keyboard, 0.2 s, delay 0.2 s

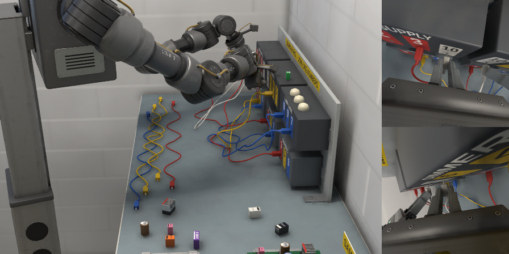R 233 626 1790, 39 60 70, 1 76 -66, 13. L 226 622 1897, 56 83 1, 3 -1 -100, 13. Base. Camera 813, -1 41 91, 100 2 0

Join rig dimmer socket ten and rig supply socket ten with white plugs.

R> d4 x13 L> d5 x13
